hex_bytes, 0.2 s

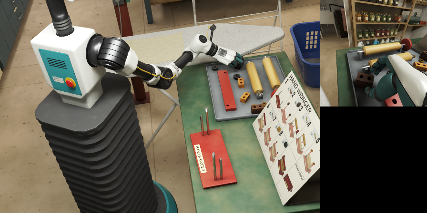R 209 1239 1662, 44 83 34, 77 -15 -62, 40, tips 15 19 124, 24 74 125, 6 75 125, -10 40 66, -21 39 60. Base. Camera 1291, -9 66 74, 99 14 0

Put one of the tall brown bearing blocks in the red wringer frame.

80480183D800800800963800800800800800800800800800800800800800800800800800800
